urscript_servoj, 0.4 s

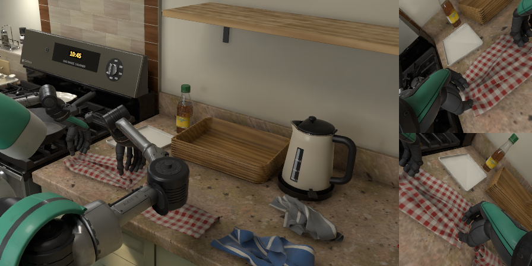R joints 103 14 -85 83 -110 79 -119, 566 64 960, -16 2 -99, 97 17 -16, 27, tips 15 26 125, 21 68 126, 4 68 126, -13 68 121, -28 71 109. L joints 105 65 -87 102 81 -72 35, 558 268 963, -17 -6 -98, -98 8 16, 29, tips 15 -25 124, 21 -69 125, 4 -69 125, -12 -70 122, -28 -72 109. Torso joints 201. Base. Camera -308 -752 1638, 77 48 -42, 54 -84 4
servoj([1.8046, 0.2514, -1.4902, 1.4407, -1.9282, 1.3835, -2.0804]) # right
rq_move(183) # right
set_thumb([0.015, 0.026, 0.125]) # right
set_index([0.021, 0.068, 0.126]) # right
set_middle([0.004, 0.068, 0.126]) # right
set_ring([-0.013, 0.068, 0.121]) # right
set_little([-0.028, 0.071, 0.109]) # right
servoj([1.8315, 1.1334, -1.5148, 1.7715, 1.4153, -1.2534, 0.6146]) # left
rq_move(177) # left
set_thumb([0.015, -0.025, 0.124]) # left
set_index([0.021, -0.069, 0.125]) # left
set_middle([0.004, -0.069, 0.125]) # left
set_ring([-0.012, -0.070, 0.122]) # left
set_little([-0.028, -0.072, 0.109]) # left
set_torso([0.201])
set_base([0.000, 0.000, 0.0000])

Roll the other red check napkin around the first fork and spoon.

servoj([1.8072, 0.2384, -1.4929, 1.3884, -1.9868, 1.2985, -2.1110]) # right
rq_move(163) # right
set_thumb([0.015, 0.022, 0.125]) # right
set_index([0.021, 0.071, 0.126]) # right
set_middle([0.004, 0.071, 0.126]) # right
set_ring([-0.013, 0.072, 0.121]) # right
set_little([-0.028, 0.074, 0.109]) # right
servoj([1.8360, 1.1425, -1.5200, 1.7886, 1.3187, -1.1895, 0.7259]) # left
rq_move(155) # left
set_thumb([0.015, -0.020, 0.124]) # left
set_index([0.021, -0.073, 0.125]) # left
set_middle([0.004, -0.073, 0.125]) # left
set_ring([-0.012, -0.073, 0.122]) # left
set_little([-0.028, -0.075, 0.109]) # left
set_base([0.000, 0.000, 0.0001])
